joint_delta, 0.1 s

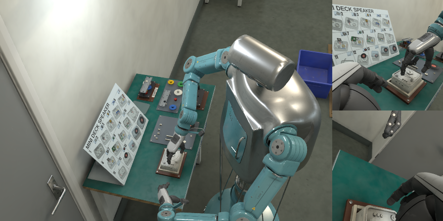R joints 30 48 -72 121 12 -57 50, 344 -131 888, 0 1 -100, 87 49 1, 45, tips 15 7 121, 15 90 125, 7 44 74. L joints 37 22 -37 66 94 -82 -29, 398 85 938, -64 -37 -67, -50 86 0, 96, tips 15 12 123, 21 -106 124, 4 -106 125. Torso joints 428. Base. Camera 556 856 2367, -12 -65 -75, -97 25 -6

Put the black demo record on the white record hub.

R476482512511442430592487t501509486i500489484m500500499 B500500500
